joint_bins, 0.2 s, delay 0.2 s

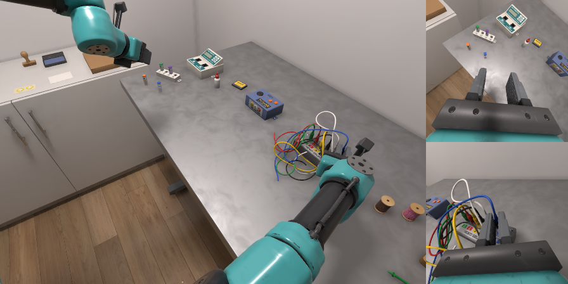R joints -1 77 24 71 17 85, 1016 -130 75, 91 38 -16, 38 -92 0, 9. L joints 8 27 83 111 -32 65, 727 428 231, 65 41 -64, 53 -85 0, 40. Camera 466 -251 567, 44 55 -72, 78 -63 0

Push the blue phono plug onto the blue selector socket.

128 129 128 130 128 125 0 128 128 128 128 128 128 110
